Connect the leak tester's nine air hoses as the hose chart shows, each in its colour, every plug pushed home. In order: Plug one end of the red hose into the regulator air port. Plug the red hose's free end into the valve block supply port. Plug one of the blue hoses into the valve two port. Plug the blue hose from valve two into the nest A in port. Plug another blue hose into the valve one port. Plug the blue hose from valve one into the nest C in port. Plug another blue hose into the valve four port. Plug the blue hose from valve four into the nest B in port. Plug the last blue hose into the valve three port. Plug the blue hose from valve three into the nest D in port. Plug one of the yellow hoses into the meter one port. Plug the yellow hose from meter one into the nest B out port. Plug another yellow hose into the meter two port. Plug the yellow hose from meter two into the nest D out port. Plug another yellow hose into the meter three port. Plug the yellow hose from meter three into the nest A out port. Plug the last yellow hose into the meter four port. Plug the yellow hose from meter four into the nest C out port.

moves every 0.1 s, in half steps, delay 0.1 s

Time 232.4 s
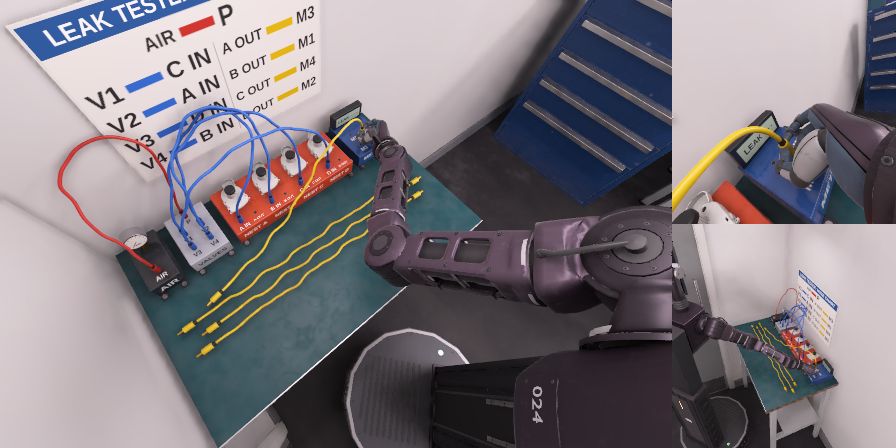C564 R521660404430550551559500581000t511531588i516549592m506536554r492534549l483531547e530625298

hold
hold
hold
hold
hold
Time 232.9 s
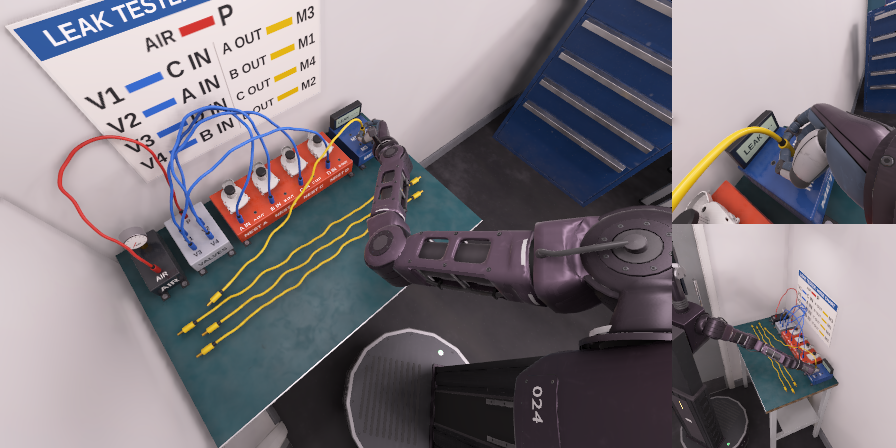C564 R521660404430550551559500581000t511531588i516549592m506536554r492534549l483531547e530625298

hold
hold
hold
hold
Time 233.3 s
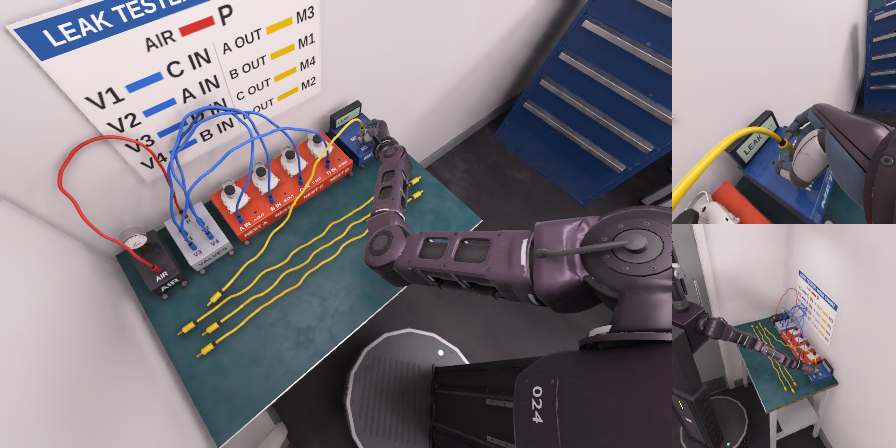C564 R521660404430550551559500581000t511531588i516549592m506536554r492534549l483531547e530625298

hold
hold
hold
hold
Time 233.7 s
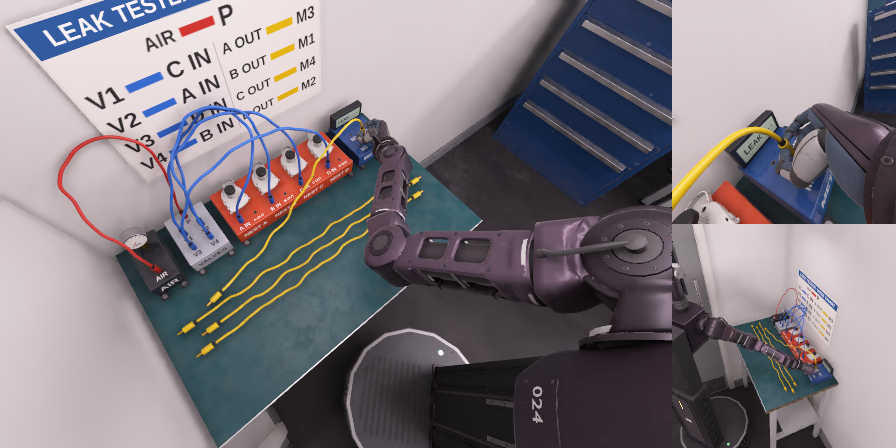C564 R521660404430550551559500581000t511531588i516549592m506536554r492534549l483531547e530625298

hold
hold
hold
hold
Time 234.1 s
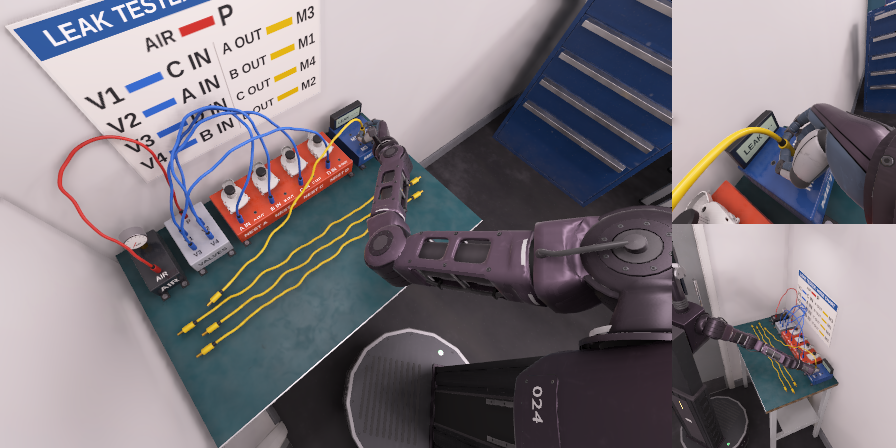C564 R521660404430550551559500581000t511531588i516549592m506536554r492534549l483531547e530625298

hold
hold
hold
hold
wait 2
